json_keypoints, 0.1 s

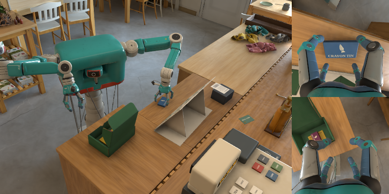R 429 -230 1053, 50 -1 -87, -62 -70 -35, 63, tips 0 -38 123, 38 0 123, 0 38 123, -38 0 123. L 345 391 836, 0 1 -100, -99 13 0, 102, tips 0 57 123, 58 0 123, 0 -58 123, -58 0 123. Base. Camera 1486 -433 1973, -67 40 -63, 47 88 5
{"right": {"points": [369.5, -228.6, 1157.5, 455.0, -200.9, 1067.9, 403.5, -258.6, 1039.0], "thumb": [0.0, -38.2, 123.2], "index": [38.3, 0.0, 123.2], "middle": [0.0, 37.8, 122.7], "ring": [-37.9, 0.0, 123.1]}, "left": {"points": [345.4, 390.1, 956.2, 284.9, 398.9, 836.3, 405.5, 382.6, 836.0], "thumb": [0.0, 57.5, 123.4], "index": [57.8, 0.0, 123.1], "middle": [0.0, -57.6, 123.2], "ring": [-57.9, 0.0, 123.5]}, "base": [0.0, 0.0, 0.000]}

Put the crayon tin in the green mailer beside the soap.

{"right": {"points": [369.4, -228.6, 1157.7, 454.9, -200.9, 1068.0, 403.2, -258.7, 1039.1], "thumb": [0.0, -37.9, 123.2], "index": [38.8, 0.0, 123.1], "middle": [0.0, 38.4, 123.1], "ring": [-37.8, 0.0, 122.8]}, "left": {"points": [345.9, 390.0, 932.4, 285.6, 398.8, 812.3, 406.6, 382.7, 812.4], "thumb": [0.0, 57.6, 123.4], "index": [58.3, 0.0, 122.9], "middle": [0.0, -58.2, 123.2], "ring": [-58.2, 0.0, 123.4]}}
